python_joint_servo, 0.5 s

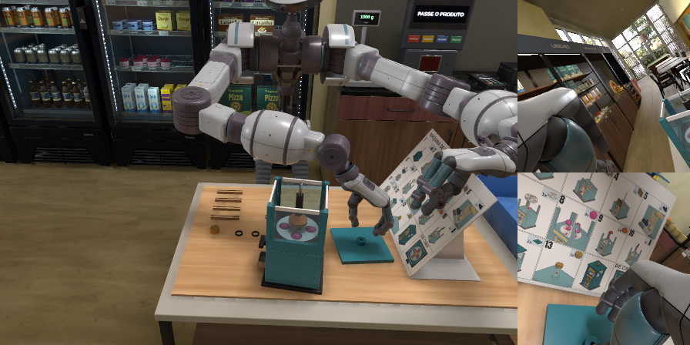R joints 108 16 -93 88 77 -48 10, 725 213 87, 0 1 -100, 42 91 0, 42, tips 21 26 153, 34 89 155, 9 89 154. L joints 111 34 -70 41 141 -70 -73, 973 235 332, 19 -53 -83, -28 78 -56, 2, tips 22 -42 153, 24 -75 155, 9 -54 93. Torso joints 458. Base. Camera 1608 -92 764, -87 -1 -50, -2 100 1
right.servo_j([1.879, 0.283, -1.627, 1.541, 1.341, -0.831, 0.179])
right.gripper.move(0.042)
right.move_thumb(0.021, 0.026, 0.153)
right.move_index(0.034, 0.089, 0.155)
right.move_middle(0.009, 0.089, 0.154)
left.servo_j([1.931, 0.601, -1.226, 0.723, 2.453, -1.219, -1.278])
left.gripper.move(0.002)
left.move_thumb(0.022, -0.042, 0.153)
left.move_index(0.024, -0.075, 0.155)
left.move_middle(0.009, -0.054, 0.093)
torso.move(0.458)
base.move(0.000, 0.000, 0.000)

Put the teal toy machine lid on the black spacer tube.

right.servo_j([1.865, 0.286, -1.632, 1.532, 1.336, -0.826, 0.167])
right.move_thumb(0.021, 0.027, 0.153)
right.move_middle(0.009, 0.090, 0.155)
left.servo_j([1.930, 0.600, -1.226, 0.720, 2.453, -1.220, -1.278])
left.gripper.move(0.003)
left.move_thumb(0.022, -0.041, 0.153)
left.move_index(0.024, -0.074, 0.155)
